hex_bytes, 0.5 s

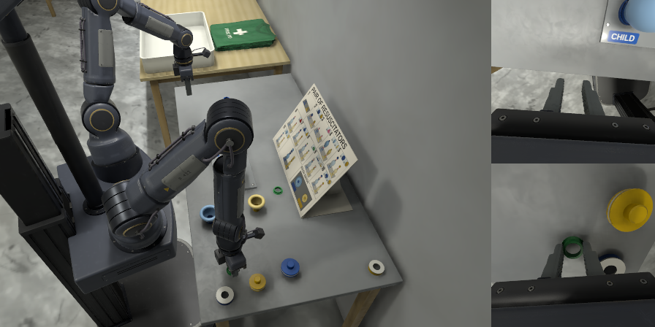R -52 999 523, 0 100 0, 44 0 -90, 28. L -236 807 1192, 0 100 0, 21 0 -98, 27. Base. Camera 1749, -1 72 70, 100 1 0

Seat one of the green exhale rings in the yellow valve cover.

95F5413E280383E7C3DB07FF800800800800800C22800800800
